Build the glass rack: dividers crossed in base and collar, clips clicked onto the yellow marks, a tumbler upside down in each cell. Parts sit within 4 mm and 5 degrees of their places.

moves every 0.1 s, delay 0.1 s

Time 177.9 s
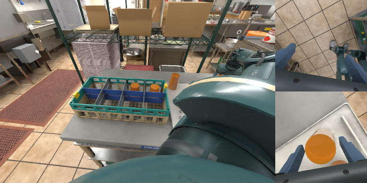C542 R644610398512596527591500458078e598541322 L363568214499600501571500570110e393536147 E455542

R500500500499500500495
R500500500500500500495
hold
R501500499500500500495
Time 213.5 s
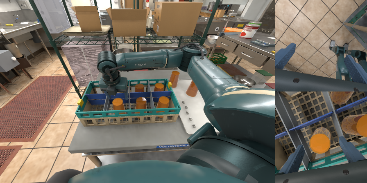C542 R478594342502598521599500490078e550543341 L363568242500600501584500555110e379536170 E467542

R537488515498500500500
R544495518497500500500
R548499518497500500500
R551500519497500500500
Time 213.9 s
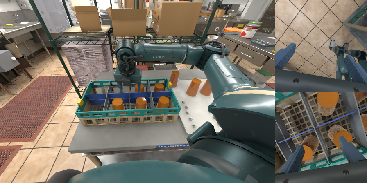C542 R494589348502598518600500490078e565540339 L363568242500600501584500555110e379536170 E467542

R551500519498500500500
R551500520498501500500
R551500519497500500500
R550500519497500500500
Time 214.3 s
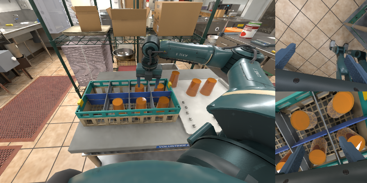C542 R517589357502599514599500490078e586541331 L363568242500600501584500555110e379536170 E467542

R550500520498500500500
R551500520498500500500
R551500519498500500500
R550500519498500500500
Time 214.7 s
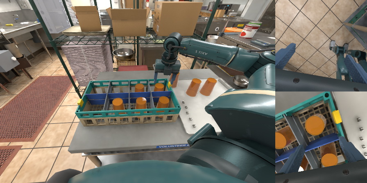C542 R539589365501600510599500490078e599541320 L363568242500600501584500555110e379536170 E467542

R551500519498500500500
R551500519497500500500
R550500519
R551500519498500499500
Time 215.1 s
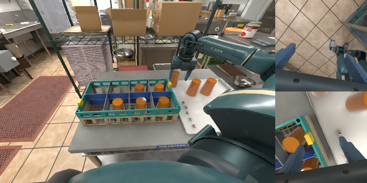C542 R561589374500600506599500490078e607540312 L363568242500600501584500555110e379536170 E467542

R551500519498500500500
R550500519497500500500
R548501518
R543504516498500499500
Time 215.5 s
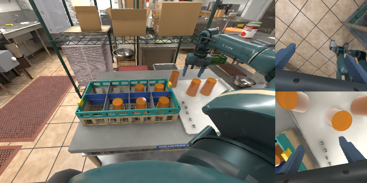C542 R583589382500600502599500490078e608540310 L363568242500600501584500555110e379536170 E467542

R534507513
R521510509499500500500
R511512505
R503508502
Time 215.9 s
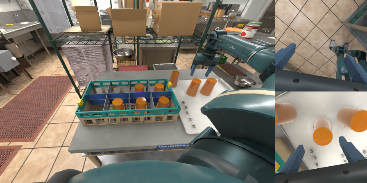C542 R596592387500600500599500490078e606540313 L363568242500600501584500555110e379536170 E467542

hold
hold
hold
R501507500
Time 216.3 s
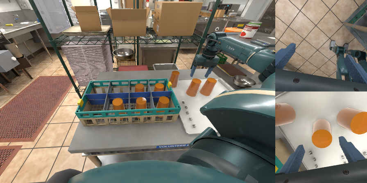C542 R596594387500600500599500490078e606541313 L363568242500600501584500555110e379536170 E467542

R501514499
R501519499
R501521500
R500522500
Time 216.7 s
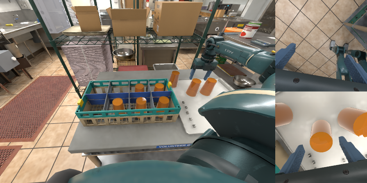C542 R596600387500600500599500490078e606541313 L363568242500600501584500555110e379536170 E467542

R500520500
R500518500
R500515500
R500509501
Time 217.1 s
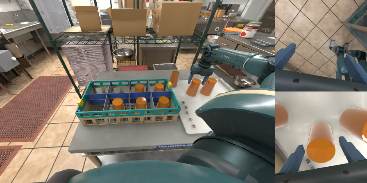C542 R597609387500600500599500490078e606542313 L363568242500600501584500555110e379536170 E467542

hold
hold
R500499500500500500495
hold
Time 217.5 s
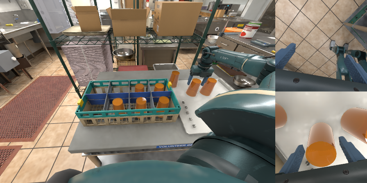C542 R597610387500600500599500490078e605543314 L363568242500600501584500555110e379536170 E467542

R500500500500500500495
R500500500500500500495
hold
R500500500500500500495
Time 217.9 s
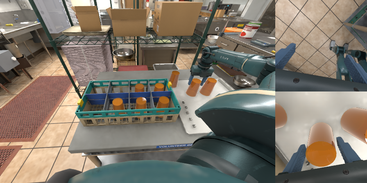C542 R597610387500600500599500490068e605543314 L363568242500600501584500555110e379536170 E467542

hold
R500500500500500500495
hold
R500500500500500500495
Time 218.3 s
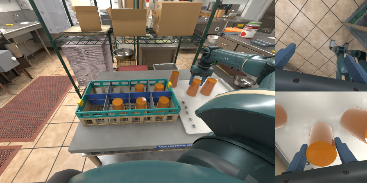C542 R597610387500600500599500490059e605543314 L363568242500600501584500555110e379536170 E467542

hold
R500500500500500500495
R500500500500500500504
hold
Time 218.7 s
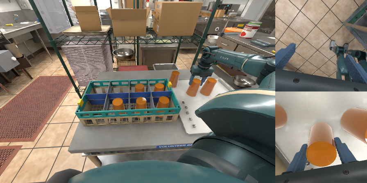C542 R597610387500600500599500490058e605543314 L363568242500600501584500555110e379536170 E467542

hold
R500493500
R500484500
R500472499
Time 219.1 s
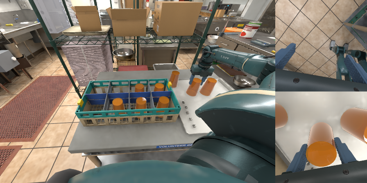C542 R596608387500600500599500490058e605542314 L363568242500600501584500555110e379536170 E467542

R499462499
R494454499
R488451498
R478454497
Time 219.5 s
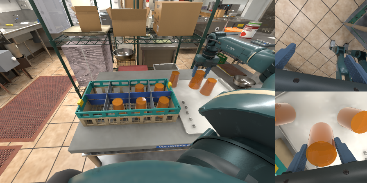C542 R595591387500600500599500490058e606541313 L363568242500600501584500555110e379536170 E467542

R469461496
R459470496
R452479495
R448489494
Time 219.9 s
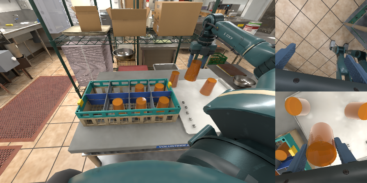C542 R580575385501600500599499490058e604540316 L363568242500600501584500555110e379536170 E467542

R446494494
R446497494e484498515 Le500501500
R447497494
R446496494
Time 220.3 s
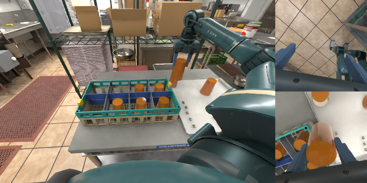C542 R557573382501600500599499490058e597540322 L363568242500600501584500554110e379536170 E467542

R446497494
R447497494
R446496494
R445496494
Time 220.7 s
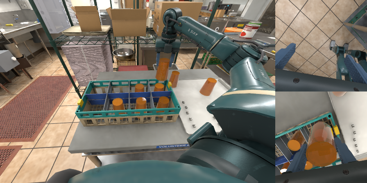C542 R533571380501600500599499490058e587540330 L363568242500600501584500555110e379536170 E467542

R445496494e465495516
R447496494e464489514
R448496494e463488512
R446496494e461488510
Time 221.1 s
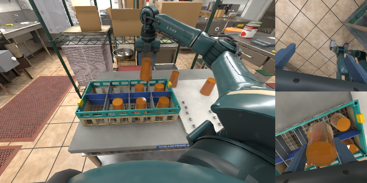C542 R510569377501600500599499490058e571537337 L363568242500600501584500554110e379535170 E467542

R447496494e459486508
R446496494
R447497494499500500500
R446496494
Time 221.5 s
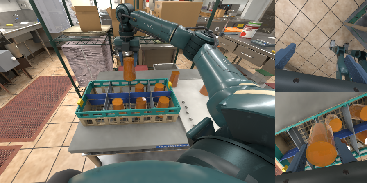C542 R486568374501600500599499490058e553532341 L363568242500600501584500555110e379536171 E467542

R447497494
R447498493
R447500493
R449505494
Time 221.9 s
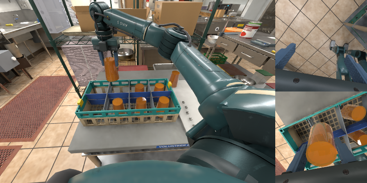C542 R463567371501600499599499490058e530529339 L363568242500600501584500555110e379536171 E467542

R454512495
R465521497
R478526498
R489525499
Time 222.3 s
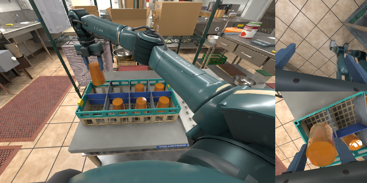C542 R445573369501600499599499490058e509530331 L363568242500600501584500555110e379536171 E467542

R496518500
R499510500
hold
hold
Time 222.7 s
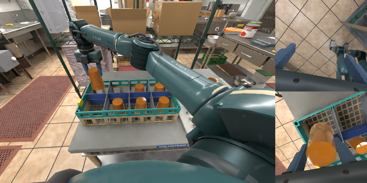C542 R443580369501600499599499490058e506534330 L363568242500600501584500554110e379536170 E467542

hold
R500507501
R500516501
R500529501
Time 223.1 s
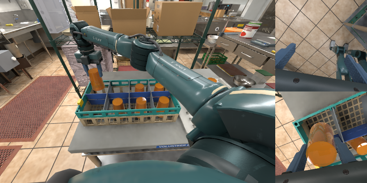C542 R443582369501600499599499490058e506534330 L363568242500600501584500555110e379536171 E467542

R500538500
R500543500
R500543501
R500536501
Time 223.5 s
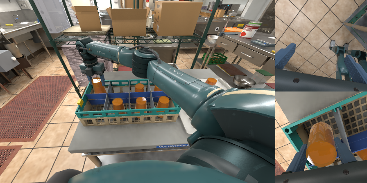C542 R443599369501600499599499490058e507542331 L363568242500600501584500555110e379536170 E467542

R500526500
R500516500
R500511500
R499506500
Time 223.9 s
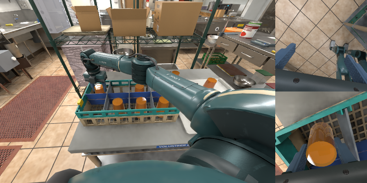C542 R443609369501600499599499490058e506548330 L363568242500600501584500555110e379536170 E467542

R500502500501499500513
hold
R500500500500500500500
hold
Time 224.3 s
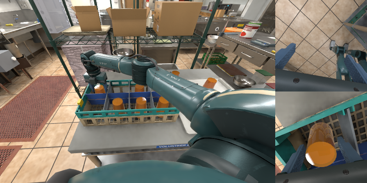C542 R443610369501600500600499490071e506549330 L363568242500600501584500555110e379536170 E467542

hold
hold
R500493500
R500484500
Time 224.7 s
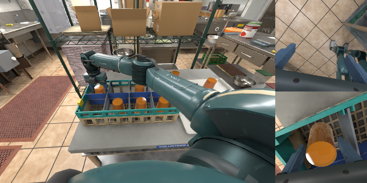C542 R443610369501600500600499490071e506549330 L363568242500600501584500555110e379536170 E467542

R501472500
R503465501500500500507
R508465502
R515469505
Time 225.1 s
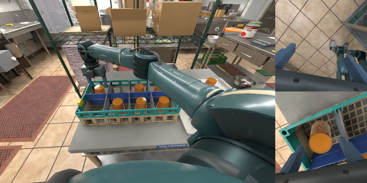C542 R444597370501600500600499490078e508544331 L363568242500600501584500555110e379536171 E467542

R527479509
R537489512
R545497515
R549500517
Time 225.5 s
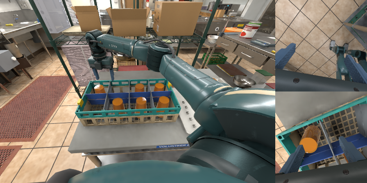C542 R457590374501600500600499490078e520539337 L363568242500600501584500554110e379536170 E467542

R551502517
R551503517
R551503517
R551502518
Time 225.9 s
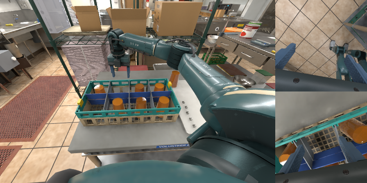C542 R479590382500600500600500490078e540540341 L363568242500600501584500555110e379536171 E467542

R551502517
R551502517
R551502517
R552502518
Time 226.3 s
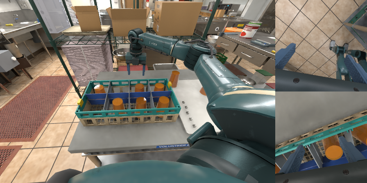C542 R501591389500600500600500490078e556541341 L363568242500600501584500555110e379536170 E467542

R551502517
R551502517
R551502517
R552502518
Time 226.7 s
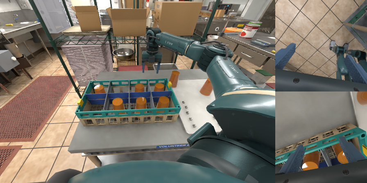C542 R524592397500600500600500490078e568542338 L363568242500600501584500555110e379536170 E467542

R552502518
R551502517
R551502517
R551502517
